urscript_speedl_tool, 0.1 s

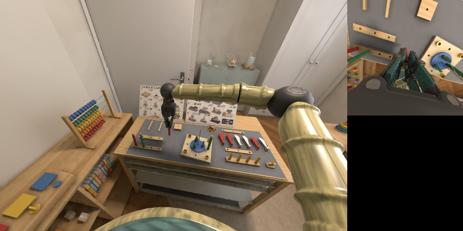R -29 502 562, -1 100 1, 99 1 -17, 11. Base. Camera 700, 0 61 79, 100 0 0

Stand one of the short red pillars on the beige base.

speedl(in_tool([0.065, 0.233, -0.020, 0.00, 0.00, 0.00]), a=5)
rq_move(240)
set_base([0.000, 0.000, 0.00])
